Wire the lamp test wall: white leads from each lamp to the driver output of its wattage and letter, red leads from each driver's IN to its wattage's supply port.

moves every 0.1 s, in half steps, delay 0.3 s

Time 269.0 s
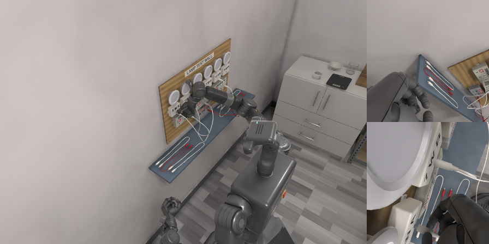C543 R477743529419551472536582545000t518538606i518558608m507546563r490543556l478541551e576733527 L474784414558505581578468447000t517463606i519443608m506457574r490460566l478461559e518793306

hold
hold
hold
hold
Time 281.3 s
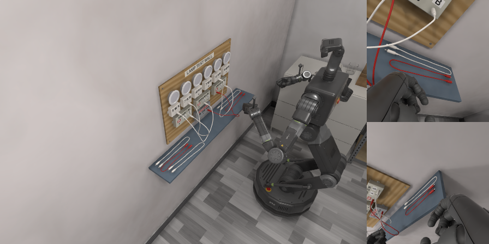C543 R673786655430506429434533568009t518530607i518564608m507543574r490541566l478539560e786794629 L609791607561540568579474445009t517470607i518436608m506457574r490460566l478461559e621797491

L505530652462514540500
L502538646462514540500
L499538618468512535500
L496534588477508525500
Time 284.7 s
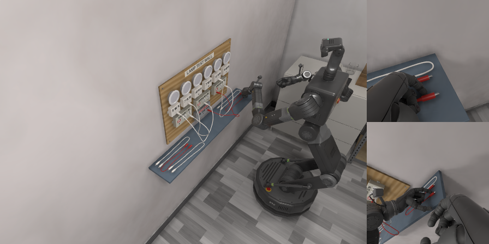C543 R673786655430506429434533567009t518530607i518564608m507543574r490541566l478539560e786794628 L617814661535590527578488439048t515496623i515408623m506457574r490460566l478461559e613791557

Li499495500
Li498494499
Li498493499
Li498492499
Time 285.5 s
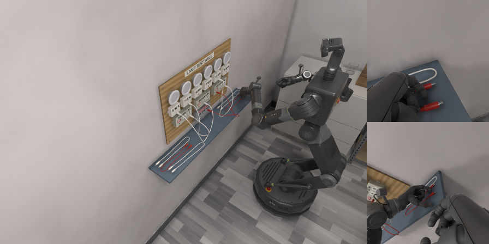C543 R673786655430506429434533568009t518530607i518564608m507543574r490541566l478539560e786794628 L613815665530590531579495439046t515496623i515413623m506457574r490460566l478461559e612790557

L493512512t501490493i501510498
L498514508502506502500t501490498i501511500
L502514502500502500500t501490499i500505500
L498514498i501504501
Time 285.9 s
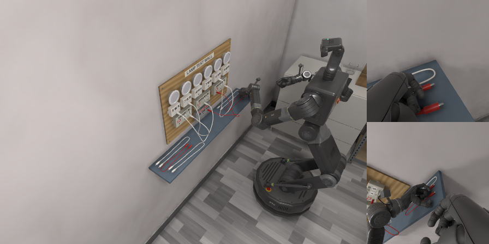C543 R673786655430506429434533567009t518530607i518564608m507543574r490541566l478539560e786794629 L611817666529590531575499434028t516484609i516424608m506457574r490460566l478461559e612790557

Lt499501499i500503499m500500499r500500499
L494504498t500495497i502512495m500500497r500500497l501499498
Lt500486494i503518490
Lt501483494i503515492m500500497r500500497l501499497
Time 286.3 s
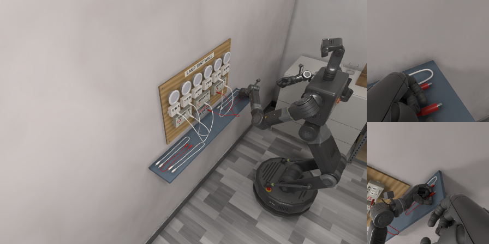C543 R673786655430506429434533567009t518530607i518564608m507543574r490541566l478539560e786794628 L611819667528590532574501433012t518472606i517434608m506457574r490460566l478461559e613791557

Lt499502502i497491505m500500503r500500502l500500502
Lt500503502i494489505r500500502l500500502
Lt499505503i495488505
Li497494502r500500501l500500501
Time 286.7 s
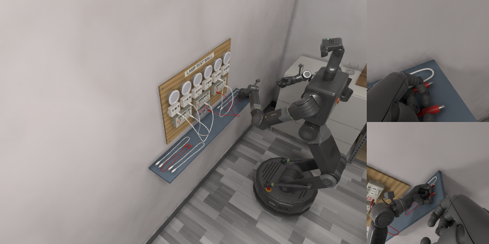C543 R673786655430506429434533567009t518530607i518564608m507543574r490541566l478539560e786794628 L611820667529590532574500433002t518468604i523445603m506457571r490460564l479460557e612791557

Lt499504503
Lt500503502
hold
hold
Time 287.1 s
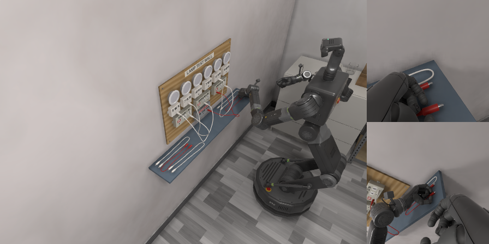C543 R673786655430506429434533567009t518530607i518564608m507543574r490541566l478539560e786794629 L611819667529590532574501433009t517470606i517435608m506457574r490460566l479460559e612790557

hold
Li499500501
hold
hold
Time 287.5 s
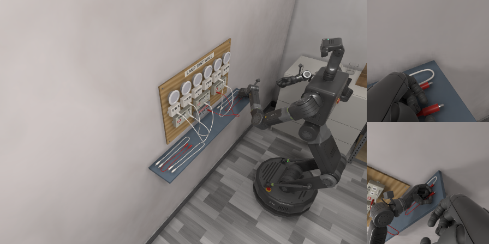C543 R673786655430506429434533567009t518530607i518564608m507543574r490541566l478539560e786794629 L610819667529590532574500433010t518470607i517434608m506457575r490460566l479461560e612790557

Lt499502501i499500500
hold
Lt499498500i500504500
L502508496t500496500i501506500
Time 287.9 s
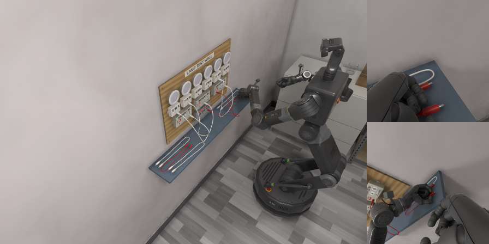C543 R673786655430506429434533567009t518530607i518564608m507543574r490541566l478539560e786794629 L610819667529590532574500433010t518470607i517435608m506457575r490460566l479461560e612790557

hold
Li501506500
Lt499498500i500505500
L498508500t499498500i500505500
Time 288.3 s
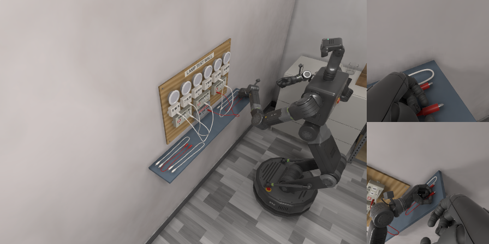C543 R673786655430506429434533567009t518530607i518564608m507543574r490541566l478539560e786794628 L611819667529590532574500433007t518469607i518438608m506457574r490460566l479461560e612790557

Lt499501500i500501500
Lt500493496i501507495m500500498r500500498l500500499
L500502498t501486492i503513491m500500497r500500497l500500497
L498478498t502481489i504517488m500500497l501500497
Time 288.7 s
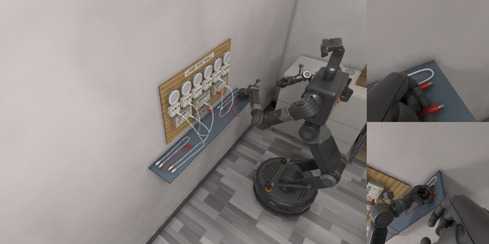C543 R673786655430506429434533567009t518530607i518564608m507543574r490541566l478539560e786794628 L611819667529590532574501433002t518467606i518444608m506457574r490460566l479461560e612791557

L498456498i504516489m500500497r500500497
L498456500t502483491i504516490m500500497r500500497l501499498
Lt501488494i503513493m500500497l501500498
Lt500493497i502509496m500500497r500500497l500500498
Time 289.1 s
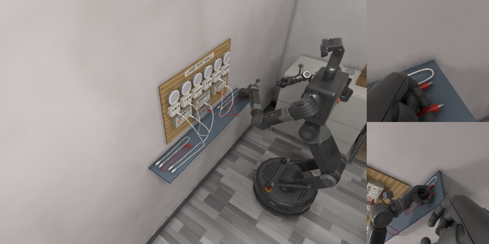C543 R673786655430506429434533567009t518530607i518564608m507543574r490541566l478539560e786794628 L611818667529590532574500433000t518465605i519444607m506457571r490460563l479461557e612790557

Lm500500497l500500498
Lm500500497r500499497l500500498
Lt501492496m500500497l500499498
hold
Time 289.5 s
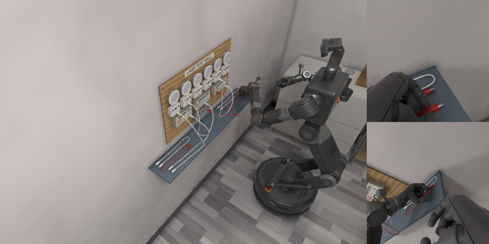C543 R673786655430506429434533567009t518530607i518564608m507543574r490541566l478539560e786794629 L611814667529590532574500433000t518465606i519445608m507456568r490460560l479460554e611789558

L498496498m500499498r500499498l500499499
hold
hold
Lm500499499r499498499l500499499
